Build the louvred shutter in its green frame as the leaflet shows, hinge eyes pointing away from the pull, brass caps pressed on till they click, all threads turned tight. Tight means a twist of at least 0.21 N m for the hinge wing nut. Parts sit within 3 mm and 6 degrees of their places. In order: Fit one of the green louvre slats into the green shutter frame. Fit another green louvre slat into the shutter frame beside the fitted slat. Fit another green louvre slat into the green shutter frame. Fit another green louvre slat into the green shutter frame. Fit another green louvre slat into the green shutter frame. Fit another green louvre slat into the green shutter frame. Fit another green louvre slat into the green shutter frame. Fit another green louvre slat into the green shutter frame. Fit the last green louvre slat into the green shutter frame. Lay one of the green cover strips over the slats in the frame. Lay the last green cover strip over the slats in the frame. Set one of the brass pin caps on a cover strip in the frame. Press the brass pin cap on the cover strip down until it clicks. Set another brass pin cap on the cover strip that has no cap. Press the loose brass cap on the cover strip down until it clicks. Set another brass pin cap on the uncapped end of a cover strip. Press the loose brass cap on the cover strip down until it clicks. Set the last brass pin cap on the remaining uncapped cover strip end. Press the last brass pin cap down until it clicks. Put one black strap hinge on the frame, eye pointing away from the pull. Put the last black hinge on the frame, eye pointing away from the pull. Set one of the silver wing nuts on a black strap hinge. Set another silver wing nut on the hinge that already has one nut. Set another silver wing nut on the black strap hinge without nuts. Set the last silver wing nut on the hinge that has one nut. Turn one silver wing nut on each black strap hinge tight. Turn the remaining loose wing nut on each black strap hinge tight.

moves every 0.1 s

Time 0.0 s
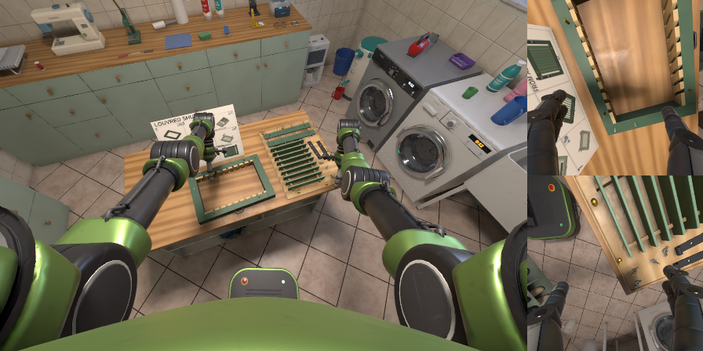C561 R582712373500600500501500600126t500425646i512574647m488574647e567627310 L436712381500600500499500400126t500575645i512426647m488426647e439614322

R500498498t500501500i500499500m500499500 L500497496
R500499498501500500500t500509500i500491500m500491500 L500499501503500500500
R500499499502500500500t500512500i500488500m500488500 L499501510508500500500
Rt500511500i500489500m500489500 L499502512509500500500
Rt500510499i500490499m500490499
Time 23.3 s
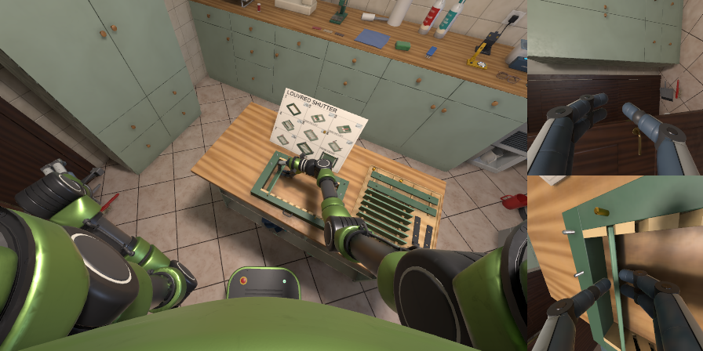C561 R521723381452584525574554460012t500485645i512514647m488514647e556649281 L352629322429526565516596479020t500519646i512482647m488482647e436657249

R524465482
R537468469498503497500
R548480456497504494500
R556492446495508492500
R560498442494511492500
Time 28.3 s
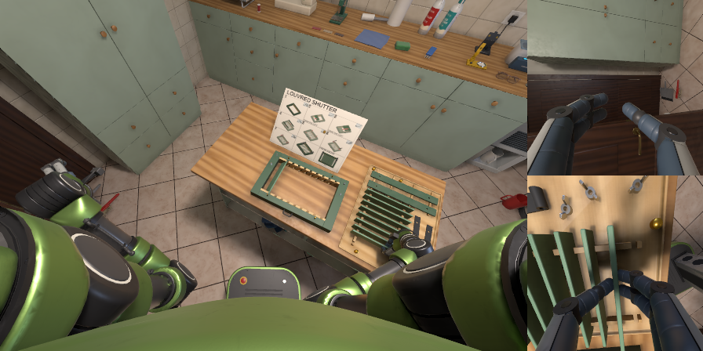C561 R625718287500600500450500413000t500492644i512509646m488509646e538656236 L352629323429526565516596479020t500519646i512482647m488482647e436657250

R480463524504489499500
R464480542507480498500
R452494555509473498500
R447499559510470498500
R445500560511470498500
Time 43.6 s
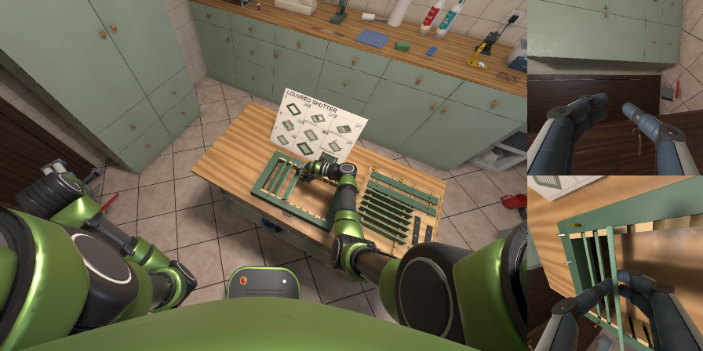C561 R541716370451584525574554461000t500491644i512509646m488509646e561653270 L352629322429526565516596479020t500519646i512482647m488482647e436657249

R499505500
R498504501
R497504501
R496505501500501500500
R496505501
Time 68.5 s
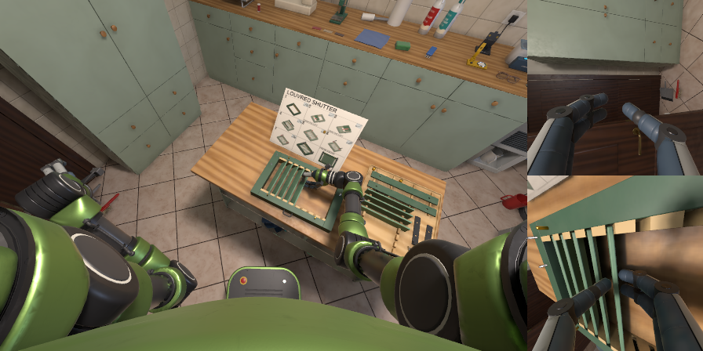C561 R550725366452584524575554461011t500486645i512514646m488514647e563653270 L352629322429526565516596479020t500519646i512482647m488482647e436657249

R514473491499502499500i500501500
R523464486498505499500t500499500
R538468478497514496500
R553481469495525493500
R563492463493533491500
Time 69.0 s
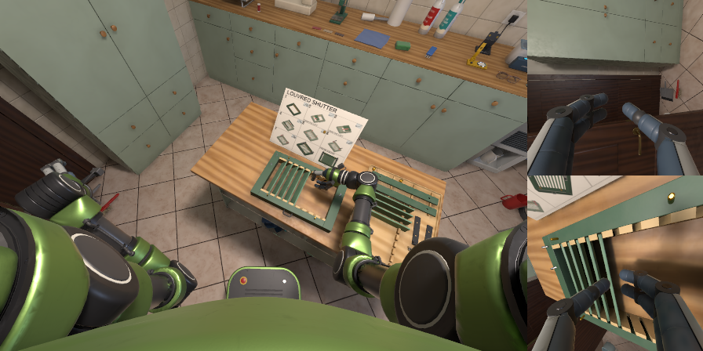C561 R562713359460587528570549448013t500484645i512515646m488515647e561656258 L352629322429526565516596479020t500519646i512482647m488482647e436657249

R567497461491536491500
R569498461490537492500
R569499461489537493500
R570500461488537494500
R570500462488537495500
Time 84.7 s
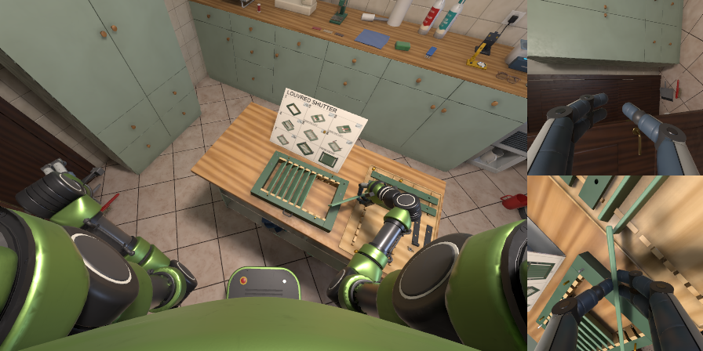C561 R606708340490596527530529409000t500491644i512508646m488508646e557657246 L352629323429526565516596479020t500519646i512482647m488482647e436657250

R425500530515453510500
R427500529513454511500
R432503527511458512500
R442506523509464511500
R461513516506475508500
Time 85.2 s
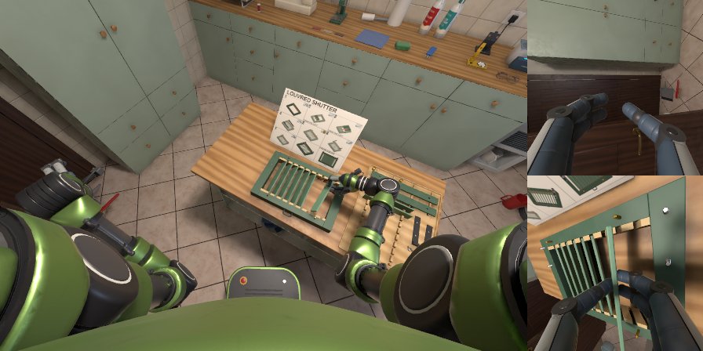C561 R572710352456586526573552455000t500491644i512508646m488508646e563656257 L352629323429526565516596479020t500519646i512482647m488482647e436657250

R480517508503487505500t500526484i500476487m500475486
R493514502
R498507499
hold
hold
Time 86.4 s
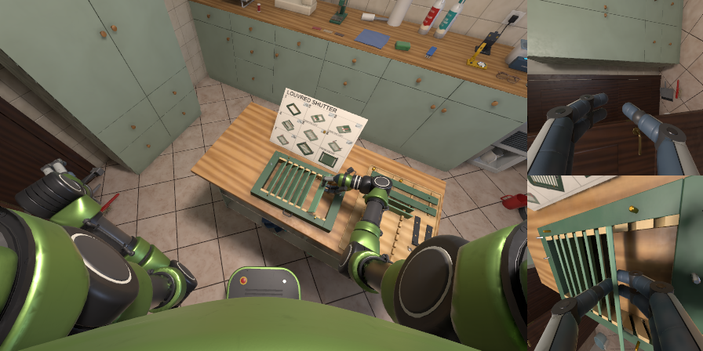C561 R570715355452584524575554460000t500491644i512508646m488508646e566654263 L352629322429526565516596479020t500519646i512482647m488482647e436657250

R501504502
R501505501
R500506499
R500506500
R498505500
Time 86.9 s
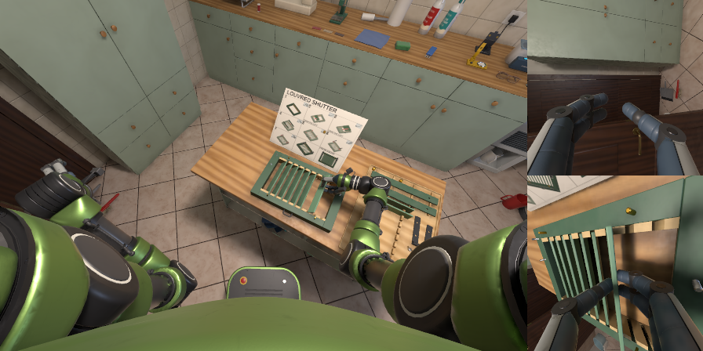C561 R570717355453585524575553461000t500491644i512508646m488508646e567654264 L352629322429526565516596479020t500519646i512482647m488482647e436657250

R497505501
R496504501
R496505501
R496505501
R496505501t500525485i500476486
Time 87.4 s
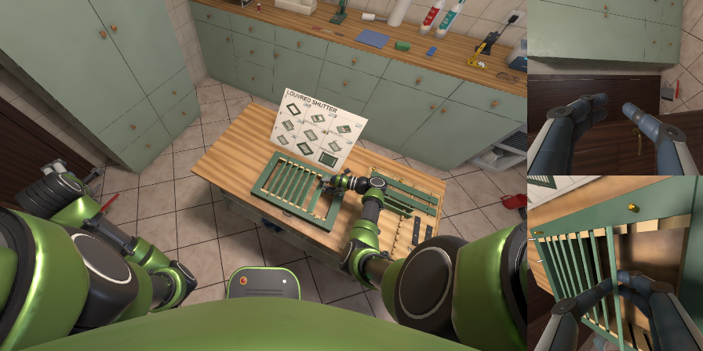C561 R568720356453585524575553460000t500491644i512508646m488508646e567654265 L352629322429526565516596479020t500519646i512482647m488482647e436657250

R496504501
R496505501
R496505501
R496505501
R496505501
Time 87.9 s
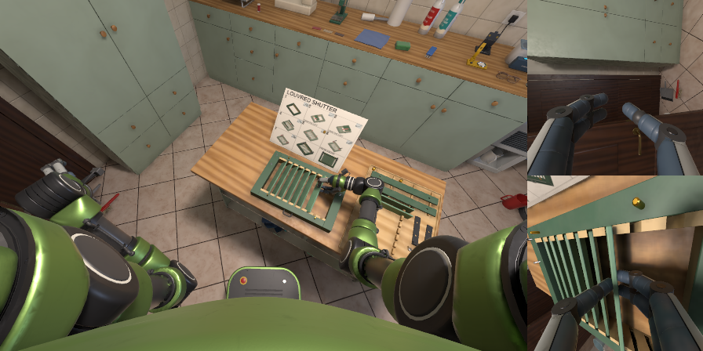C561 R566722357453585524575553460000t500491644i512508646m488508646e567653266 L352629322429526565516596479020t500519646i512482647m488482647e436657250

R496505501
R496505501
R497505501
R497504501
R496504501
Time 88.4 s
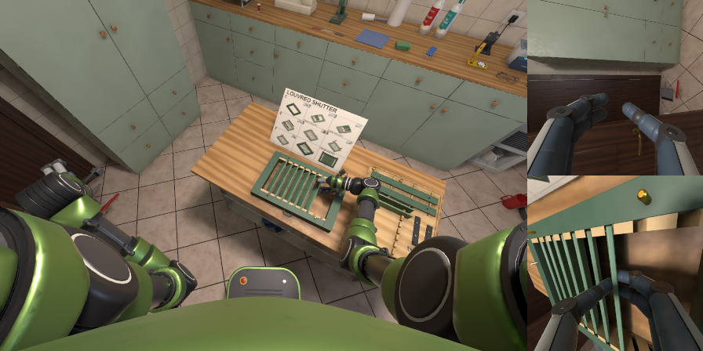C561 R565724358453585524575553460000t500491644i512508646m488508646e567653267 L352629322429526565516596479020t500519646i512482647m488482647e436657250

R497503501
hold
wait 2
Rt500522488i500479488m500478488
Rt500509496i500491496m500490496
Rt500499500i500501500m500501500
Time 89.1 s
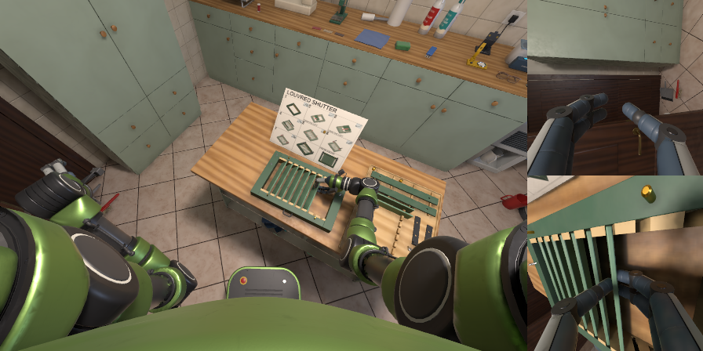C561 R564725358453585524575553460001t500490644i512509646m488509647e567653268 L352629322429526565516596479020t500519646i512482647m488482647e436657250

Rt500498500i500502500m500502500
Rt500498500i500503500m500503500
Rt500498500m500502500
Ri500502500
hold
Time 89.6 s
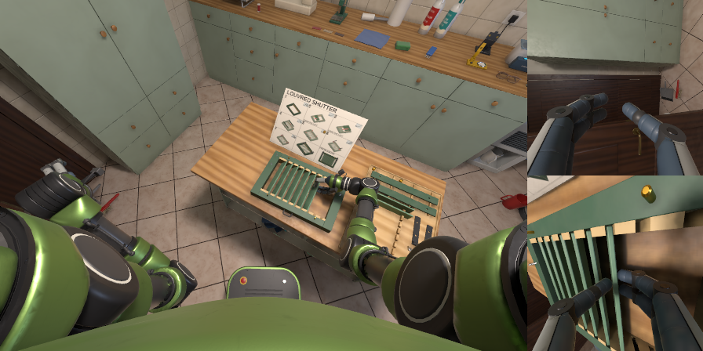C561 R564725358453585524575553460008t500487644i512512646m488512647e567653268 L352629322429526565516596479020t500519646i512482647m488482647e436657249

Ri500502500m500503500
R503493498t500498501i500502500
R506485496500501500500i500502500
R514473492500503499500t500498501
R523464488499506498500
R540468483497516495500t500499500
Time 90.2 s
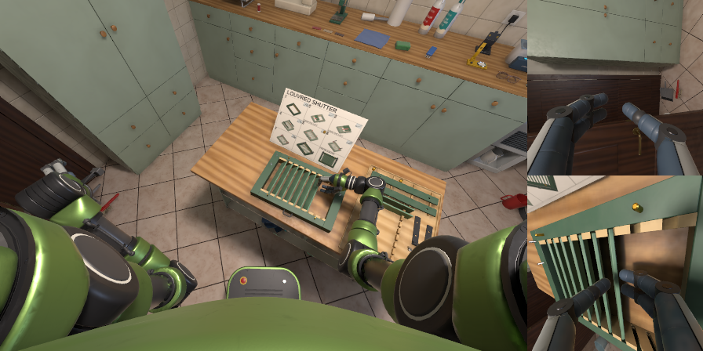C561 R568718356454585526574552458012t500485645i512515646m488515647e566654263 L352629322429526565516596479020t500519646i512482647m488482647e436657249

R556480479494528492500
R568492476491538491500
R573497475489542491500
R575499475488543491500
R575499476486543492500
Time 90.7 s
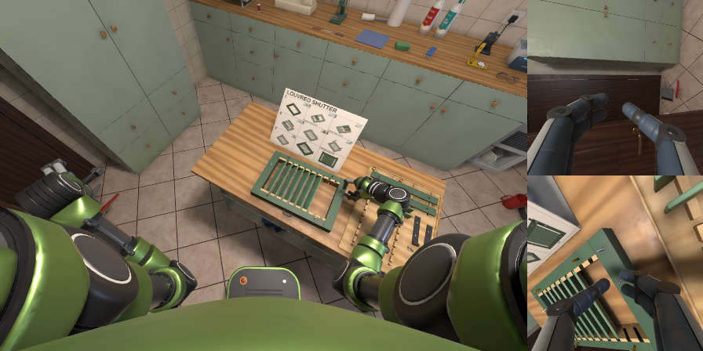C561 R597713348480593531547536420013t500484645i512515646m488515647e561657251 L352629323429526565516596479020t500519646i512482647m488482647e436657250

R575499477486543494500
R576499477485543496500
R577499477485543498500
R577499477485543499500
R572498479486541501500
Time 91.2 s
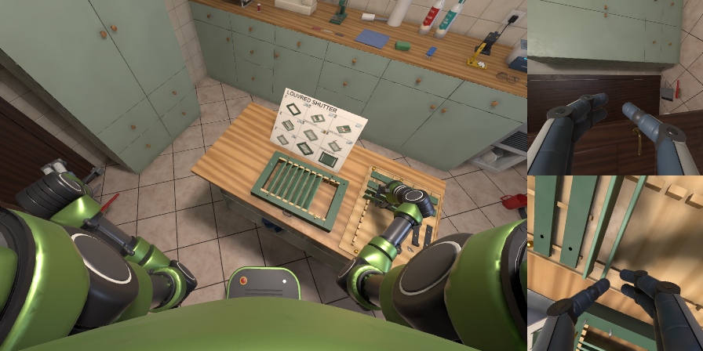C561 R630713337500599514489514402013t500484645i512515646m488515647e565656253 L352629323429526565516596479020t500519646i512482647m488482647e436657250

R565496481487536502500
R550497486490528502500
R535500490493519501500
R519502494496511500500
hold
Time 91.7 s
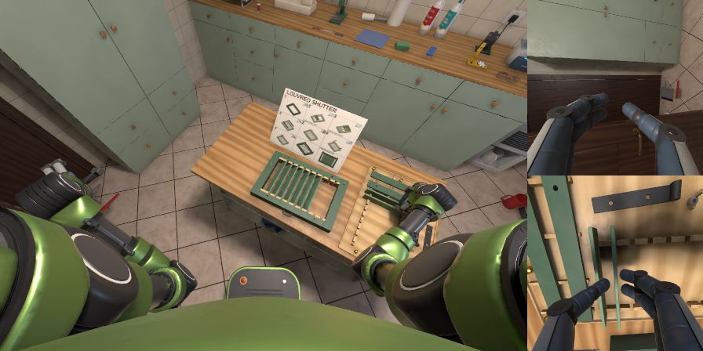C561 R650712331500600501453501412013t500484645i512515646m488515647e575653260 L352629323429526565516596479020t500519646i512482647m488482647e436657250

hold
hold
hold
hold
hold
R499505499
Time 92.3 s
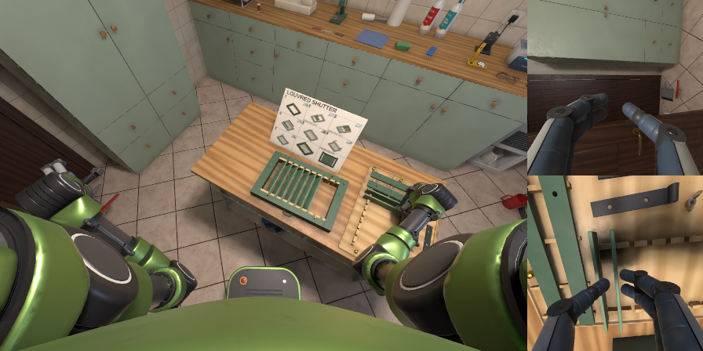C561 R651713331500600500450500413013t500484645i512515646m488515647e576653261 L352629323429526565516596479020t500519646i512482647m488482647e436657250

R499511499
R499519499
R499524499
R499523499
R499519499t500503500i500496500m500495500
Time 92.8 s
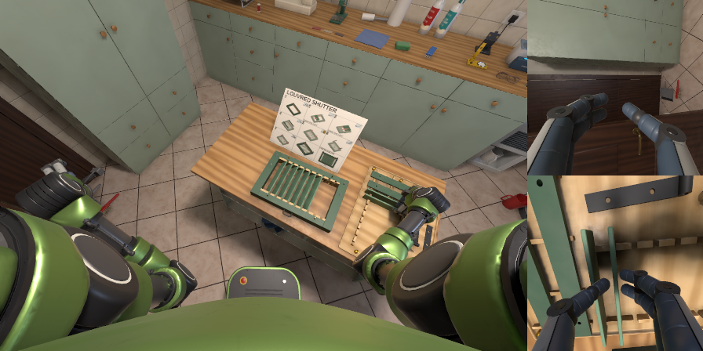C561 R651721331500600500450500413013t500484645i512515646m488515647e576653261 L352629323429526565516596479020t500519646i512482647m488482647e436657250

R500511499t500504500m500494500
Rt500504500i500495500
Rt500504500i500495500m500494499
Rt500504500i500495500m500497499
Rt500499500i500498500m500499499
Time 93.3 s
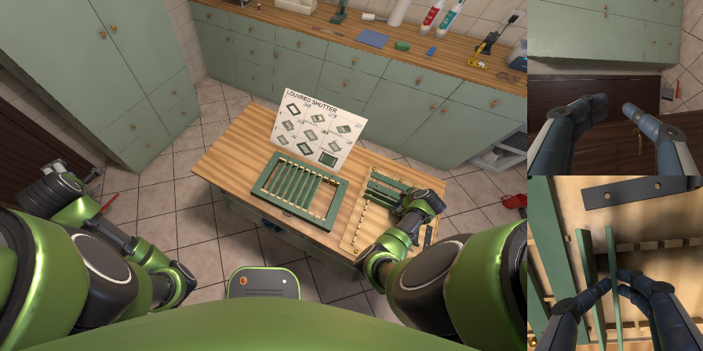C561 R651724331500600500450500413004t500488646i512509647m488509647e577653262 L352629323429526565516596479020t500519646i512482647m488482647e436657250

Rt500511495i500492496m500491496
Rt500522487i500483491m500482491
R499498499t500530481i500477487m500475487
R500491499
R500480500t500527483
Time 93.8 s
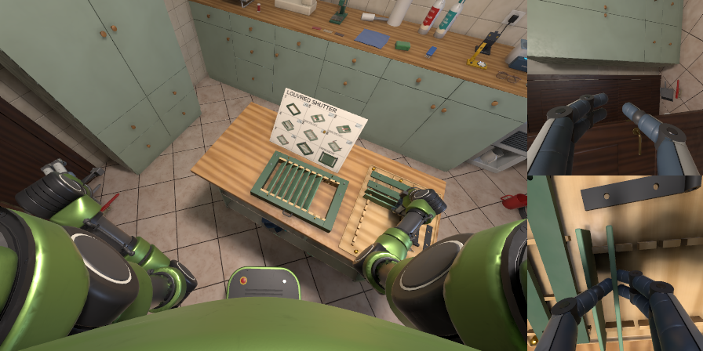C561 R651722331500600500450500413000t500491644i512508646m488508646e576653261 L352629323429526565516596479020t500519646i512482647m488482647e436657250

R500465500
R495456501501498500500
R474463505505485498500
R450478510510470497500
R432491514514459497500
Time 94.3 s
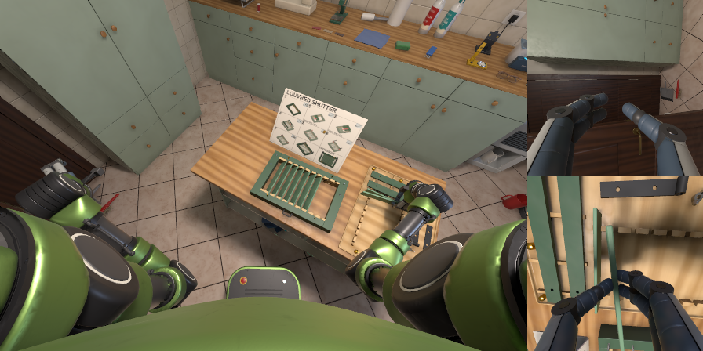C561 R641709333502600507470507405000t500491643i512508646m488508646e571655257 L352629322429526565516596479020t500519646i512482647m488482647e436657249

R426497516516454498500
R425499518517453500500
R425500518518453502500
R425500519518453505500
R426500519517453508500
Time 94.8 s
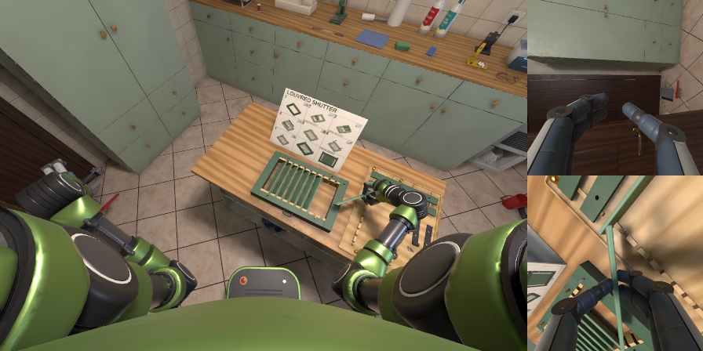C561 R608708342488595528536531412000t500491643i512508646m488508646e561657249 L352629323429526565516596479020t500519646i512482647m488482647e436657250

R426500519515453510500t500526485i500477487
R428501519513453512500
R435504517511458512500
R445507515509464511500
R464513509505477508500
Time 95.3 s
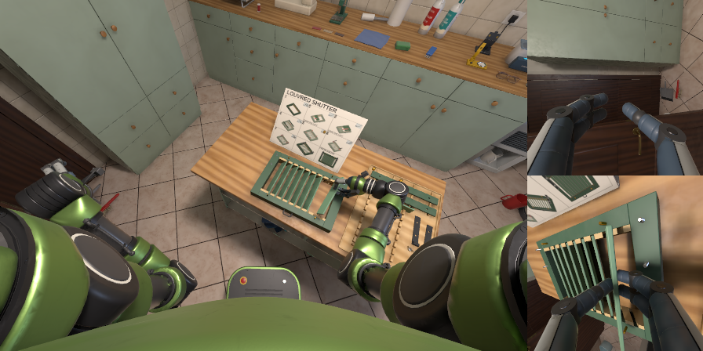C561 R581710349458587527572550451000t500491643i512508646m488508646e565655258 L352629323429526565516596479020t500519646i512482647m488482647e436657250

R481516504503488505500
R493513500
R499507499 L500499498
hold
hold
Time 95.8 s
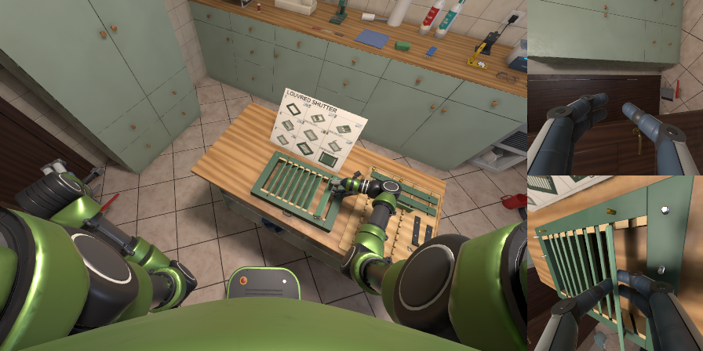C561 R576714350451584525574554460000t500491643i512508646m488508646e567654262 L352629323429526565516596479020t500519646i512482647m488482647e436657250

hold
Rt500525485i500476487m500475486
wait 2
R500499500499499499500
R501500501
R502500503499499498500
R502501503499500498500
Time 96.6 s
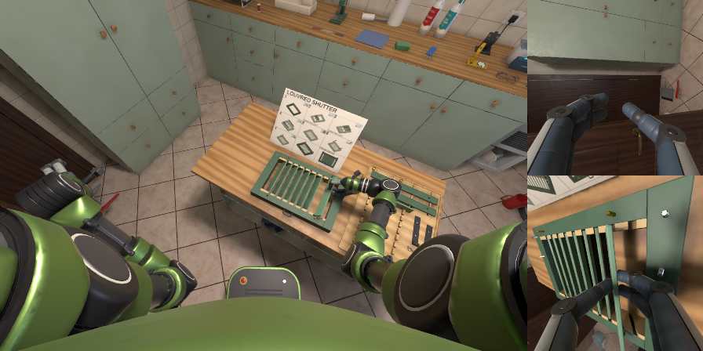C561 R577715351453585523575553460000t500491643i512508646m488508646e568654263 L352629323429526565516596479020t500519646i512482647m488482647e436657250

R502501503499500498500
R501503501499500499500
R501505500
R500506499
R499506500
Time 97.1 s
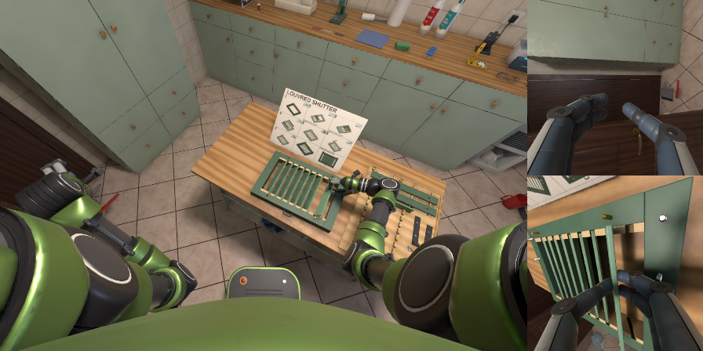C561 R577717351454586522576551460000t500491643i512508646m488508646e569654264 L352629322429526565516596479020t500519646i512482647m488482647e436657250

R497505501
R496505501
R496504501500500499500
R496503501499500498500
R497503501498500496500
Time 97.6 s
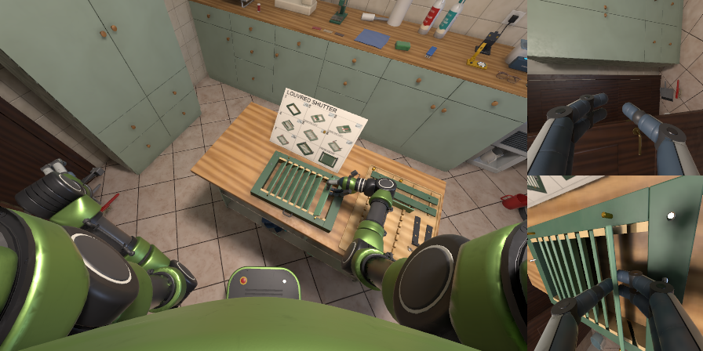C561 R576719352454586522576551460000t500491643i512508646m488508646e568654264 L352629322429526565516596479020t500519646i512482647m488482647e436657250

R497502501497500494500
R497502501497500494500
R496503501497500494500
R496504501497500495500t500525487i500476486m500474486
R496505501
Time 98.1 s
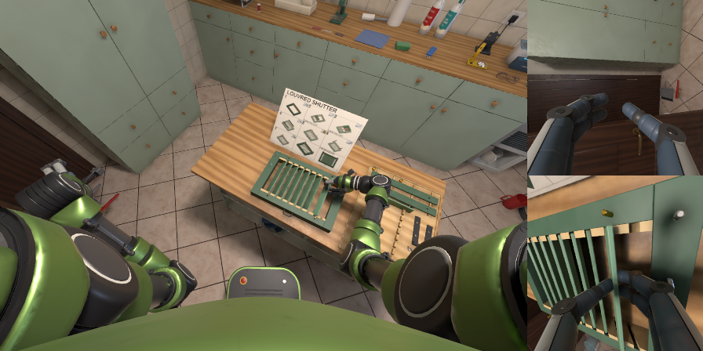C561 R574720353462591518580542458000t500491643i512508646m488508646e567654264 L352629323429526565516596479020t500519646i512482647m488482647e436657250

R496505501
R497505501500500499500
R497505501
R496506501
R496506501
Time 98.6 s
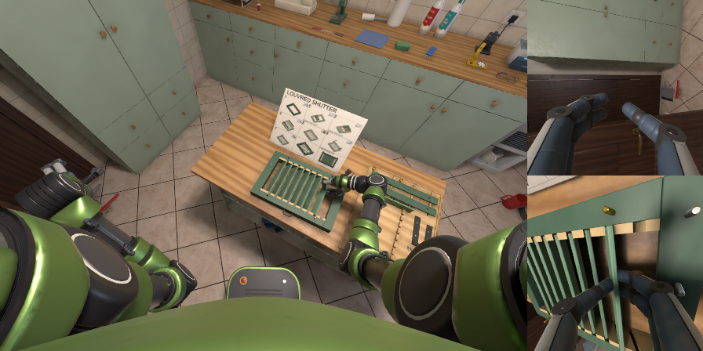C561 R573723354463591517581541457000t500491644i512508646m488508646e566654265 L352629323429526565516596479020t500519646i512482647m488482647e436657250

R496506501
R496506501
hold
R498502500
hold
hold
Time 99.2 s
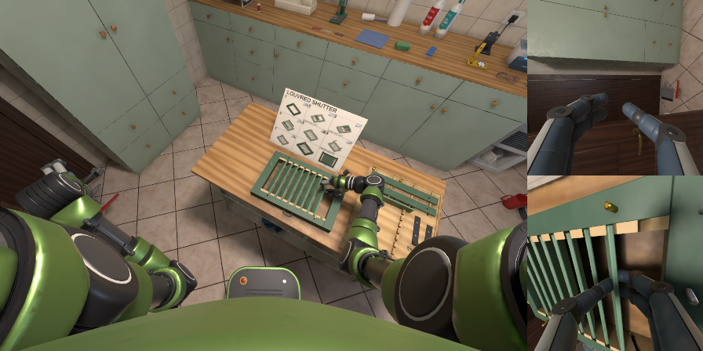C561 R571725355463591517581541457000t500491644i512508646m488508647e566654266 L352629323429526565516596479020t500519646i512482647m488482647e436657250

Rt500514494i500485493m500485493
Rt500501500i500498500m500498500
Rt500499500i500501500m500501500
Rt500498500i500502500m500502500
Rt500497499i500503499m500503499
hold
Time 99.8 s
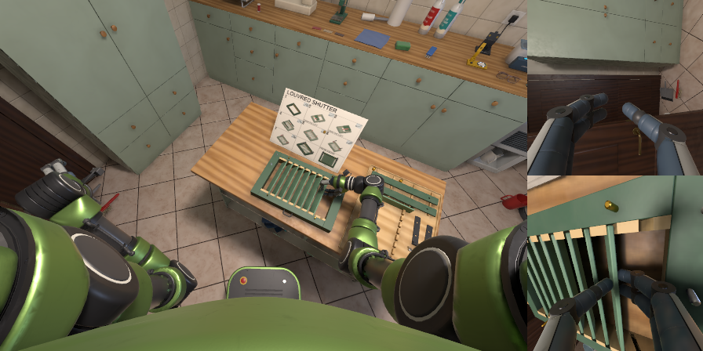C561 R571725354463591517581540457006t500488644i512511647m488511647e566654265 L352629322429526565516596479020t500519646i512482647m488482647e436657250

hold
Rt500501500i500502500m500502500
R502496498t500499501i500502500m500502500
R505488497t500498501m500502500
R512478494500502500500t500497501
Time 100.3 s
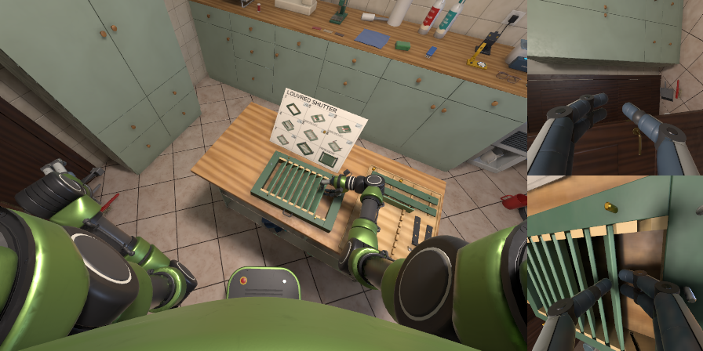C561 R572724354464591517581540457010t500486644i512514646m488514647e566654265 L352629322429526565516596479020t500519646i512482647m488482647e436657250

R522467490499505499500t500498501
R537466487498513497500
R555477483496525495500t500499501
R569489482494535493500
R576497481493540493500
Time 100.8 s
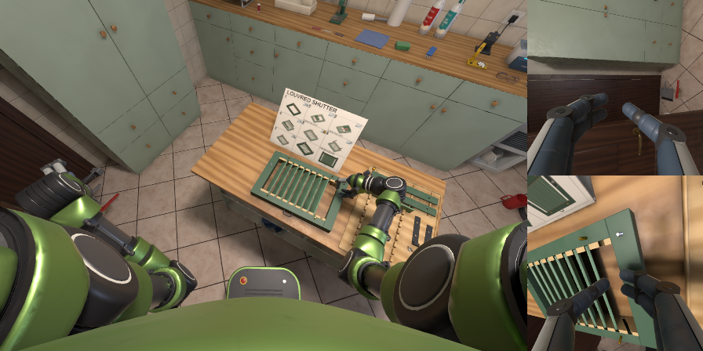C561 R590713349473594521569534436013t500484645i512514646m488515647e565655258 L352629322429526565516596479020t500519646i512482647m488482647e436657250

R579498482492542493500
R579499482491542493500
R580499482489543494500
R580499482489543496500
R580499482489543497500
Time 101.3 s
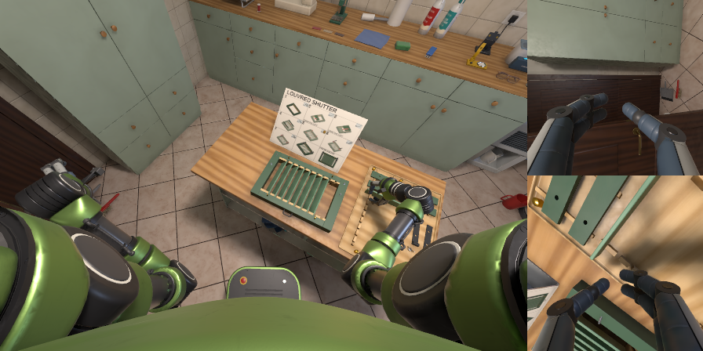C561 R625713342494598517519518403014t500484646i512514646m488515647e568655256 L352629323429526565516596479020t500519646i512482647m488482647e436657250

R581499483489543498500
R578498484489541499500
R572496485490538501500
R560496488492531501500
R543499491494523501500
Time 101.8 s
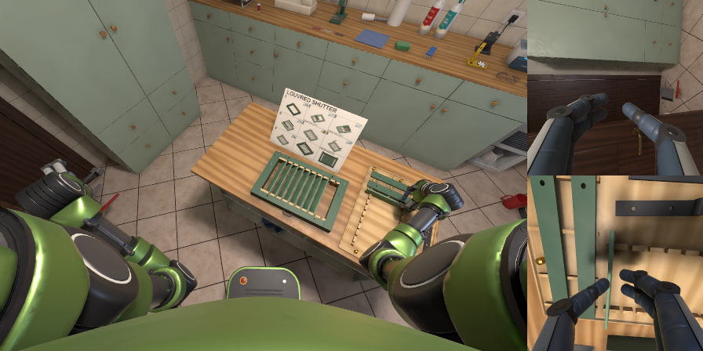C561 R657712335499600503462503408014t500484646i512514646m488515647e582650264 L352629323429526565516596479020t500519646i512482647m488482647e436657250

R526501494496514500500
R512501497
hold
hold
hold
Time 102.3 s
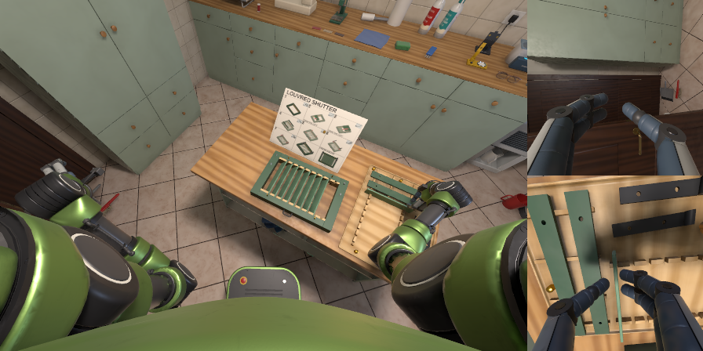C561 R664713333499600500451500413014t500484646i512514646m488515647e586648267 L352629322429526565516596479020t500519646i512482647m488482647e436657250

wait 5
R499498498
hold
hold
R499499499
hold
hold
